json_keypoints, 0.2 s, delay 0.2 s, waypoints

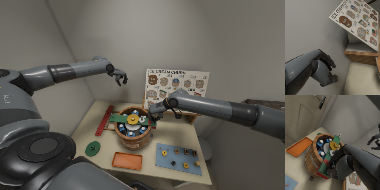R 469 98 235, -1 1 -100, -22 98 1, 13, tips 17 30 123, 25 61 124, 6 58 125, -14 43 56. L 614 410 323, 2 0 -100, -92 38 -2, 22, tips 17 -28 124, 25 -66 124, 6 -66 125, -13 -40 66. Base. Camera 127 33 747, 68 29 -67, 39 -92 0
{"right": {"points": [469.8, 97.1, 355.0, 472.7, 82.4, 234.8, 465.4, 114.5, 235.2], "thumb": [16.7, 30.3, 123.3], "index": [24.8, 61.2, 124.3], "middle": [5.6, 58.4, 124.8], "ring": [-13.6, 43.1, 56.2]}, "left": {"points": [611.4, 409.9, 442.9, 595.0, 418.3, 322.5, 633.5, 402.4, 323.3], "thumb": [16.8, -27.6, 124.0], "index": [25.2, -65.9, 124.3], "middle": [5.6, -65.6, 124.6], "ring": [-13.1, -40.4, 66.4]}, "base": [0.0, 0.0, 0.000]}

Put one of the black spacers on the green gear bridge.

{"right": {"points": [468.7, 96.7, 343.0, 471.2, 88.7, 222.9, 466.8, 108.2, 223.1], "thumb": [17.3, 39.7, 121.3], "index": [24.3, 54.8, 122.4], "middle": [5.6, 52.7, 122.1], "ring": [-13.4, 42.6, 56.4]}, "left": {"points": [610.8, 410.5, 442.6, 594.5, 419.1, 322.2, 633.4, 402.7, 323.2], "thumb": [16.7, -27.1, 123.4], "index": [25.4, -65.4, 124.1], "middle": [5.6, -65.1, 124.5], "ring": [-13.3, -40.3, 66.3]}}
